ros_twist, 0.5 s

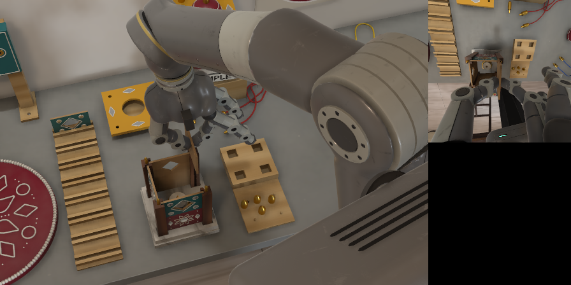R 481 55 1046, -2 -12 -99, -24 -96 12, 0, tips 0 -12 175, 30 95 176, 0 9 177, -30 99 175. Base. Camera -81 334 1931, 50 -29 -82, -49 -87 1

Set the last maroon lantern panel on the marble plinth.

twist: {linear: {x: -0.030, y: -0.009, z: -0.007}, angular: {x: 0.01, y: 0.00, z: 0.04}}
gripper: {position: 0.000}
thumb: {thumb_x: 0.000, thumb_y: 0.000, thumb_z: 0.000}
index: {index_x: 0.000, index_y: 0.000, index_z: 0.000}
middle: {middle_x: 0.000, middle_y: 0.000, middle_z: 0.000}
ring: {ring_x: 0.000, ring_y: 0.000, ring_z: 0.000}
cmd_vel: {linear: {x: 0.000, y: 0.000}, angular: {z: 0.000}}
